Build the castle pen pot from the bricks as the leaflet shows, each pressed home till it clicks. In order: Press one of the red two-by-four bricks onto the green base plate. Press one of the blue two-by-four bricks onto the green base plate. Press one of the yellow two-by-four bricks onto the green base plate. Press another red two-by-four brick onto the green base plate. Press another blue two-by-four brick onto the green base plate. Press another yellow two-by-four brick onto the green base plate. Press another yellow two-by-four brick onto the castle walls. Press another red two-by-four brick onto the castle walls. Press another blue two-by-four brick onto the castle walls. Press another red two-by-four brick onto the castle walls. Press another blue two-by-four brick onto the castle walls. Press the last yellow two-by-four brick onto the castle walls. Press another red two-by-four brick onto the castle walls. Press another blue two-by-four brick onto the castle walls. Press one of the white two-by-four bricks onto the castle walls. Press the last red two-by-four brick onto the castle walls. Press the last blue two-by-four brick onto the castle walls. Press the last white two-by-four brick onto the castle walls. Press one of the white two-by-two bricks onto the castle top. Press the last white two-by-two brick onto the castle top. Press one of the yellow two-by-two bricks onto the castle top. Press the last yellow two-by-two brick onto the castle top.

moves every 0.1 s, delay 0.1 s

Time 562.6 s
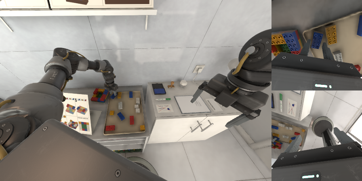C546 R566574292500600500561500421110e617490257 L446662388500600500590500455039e414557349

hold
hold
L500503500
L500507499
L500511499
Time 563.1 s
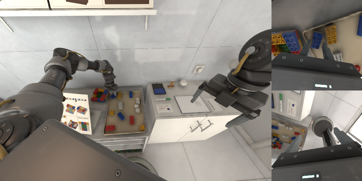C546 R566574292500600500561500421110e617490257 L445663388500600500590500456039e414557349

L500513500
L500511500
L500508499
hold
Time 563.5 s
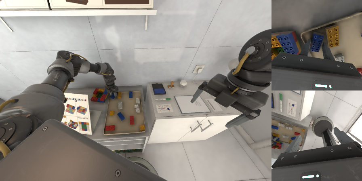C546 R566574292500600500561500421110e617490257 L445668388500600500590500456039e416561349

L500501500
L500500500500499500480
hold
hold
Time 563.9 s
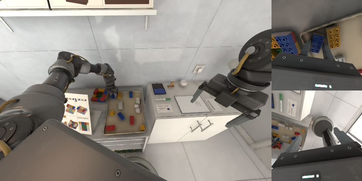C546 R566574292500600500561500421110e617490257 L445669388500600500590500456039e416561349

hold
hold
hold
L500490500
L500479500
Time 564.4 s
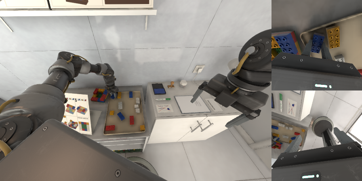C546 R566574292500600500561500421110e617490257 L445669388500600500590500456030e416561349

L500470500
L499469499
L492475499499499500500
L482485497499497500500
